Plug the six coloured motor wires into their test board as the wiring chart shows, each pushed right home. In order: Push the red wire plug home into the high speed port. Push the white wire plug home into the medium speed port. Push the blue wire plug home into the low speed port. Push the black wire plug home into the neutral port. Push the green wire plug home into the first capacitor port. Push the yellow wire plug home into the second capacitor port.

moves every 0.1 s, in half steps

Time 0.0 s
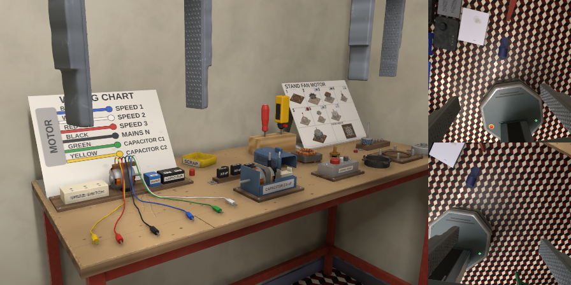C513 R560506388500600500563500577128e639454415 L486512337500600500563500577128e447465265

R501498496 L501498496
B501498501
B505493503
B510486506
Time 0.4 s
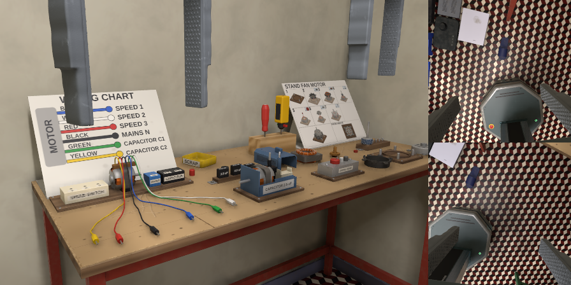C513 R559506390500600500563500578128e639454417 L486512338500600500563500578128e447465266

B516479509
B521472512
B525465515
B529460517
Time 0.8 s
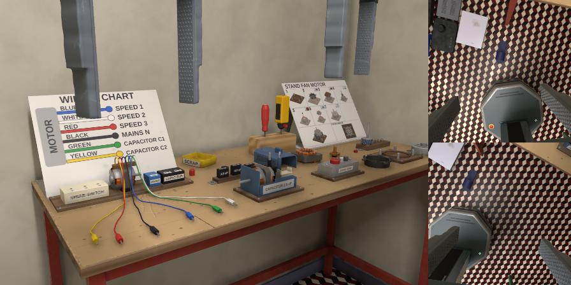C513 R555506405500600500560500580128e634454432 L483512350500600500560500580128e447465275

B533456519
B536452521
B538448523
B540445523
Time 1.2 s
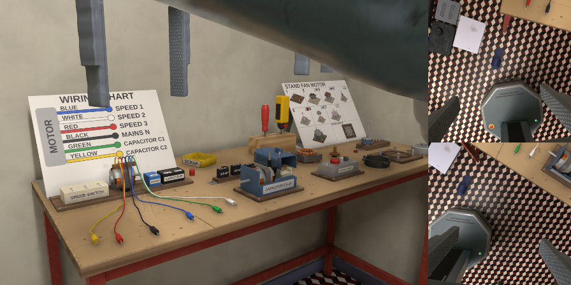C513 R547506428500600500554500584128e624454460 L479512369500600500554500584128e448465291

B542443524
B543443525
B542443525
B541444524
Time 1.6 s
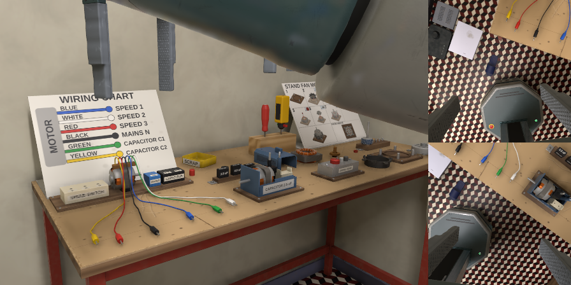C513 R536506456500600500548500588128e610454492 L472512392500600500548500588128e447465311

B540446524
B539449522
B536452521
B532456519
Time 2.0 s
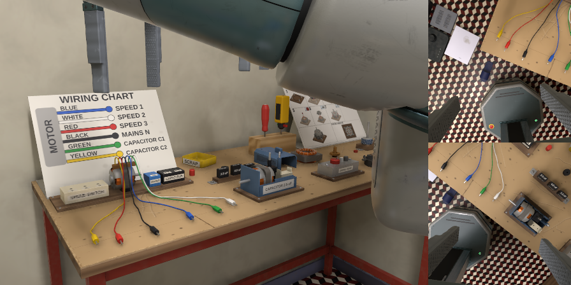C513 R524506478500600500542500591128e596454520 L465512410500600500542500591128e445465328

B528461517
B524467514
B519473511
B515480509
